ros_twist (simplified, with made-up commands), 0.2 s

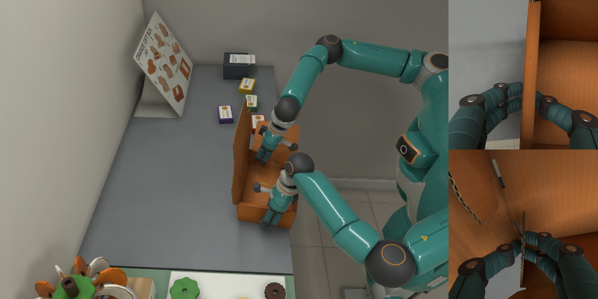R 558 -109 53, 24 -15 -96, 35 93 -6, 0, tips 0 -8 144, 12 7 146, -12 5 146. L 549 124 29, 28 -3 -96, -14 -99 -1, 5, tips 0 15 142, 12 -7 144, -12 -7 144. Base. Camera 639 808 920, 4 -74 -67, -100 -5 0

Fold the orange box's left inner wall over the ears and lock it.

right_twist: {linear: {x: 0.000, y: 0.000, z: 0.000}, angular: {x: 0.00, y: 0.00, z: 0.00}}
right_gripper: {position: 0.000}
right_thumb: {thumb_x: 0.000, thumb_y: 0.000, thumb_z: 0.000}
right_index: {index_x: 0.000, index_y: 0.000, index_z: 0.000}
right_middle: {middle_x: 0.000, middle_y: 0.000, middle_z: 0.000}
left_twist: {linear: {x: 0.000, y: 0.002, z: 0.003}, angular: {x: -0.07, y: 0.00, z: -0.02}}
left_gripper: {position: 0.009}
left_thumb: {thumb_x: 0.000, thumb_y: 0.025, thumb_z: 0.006}
left_index: {index_x: 0.000, index_y: -0.025, index_z: 0.006}
left_middle: {middle_x: 0.000, middle_y: -0.028, middle_z: 0.006}
cmd_vel: {linear: {x: 0.000, y: 0.000}, angular: {z: 0.00}}
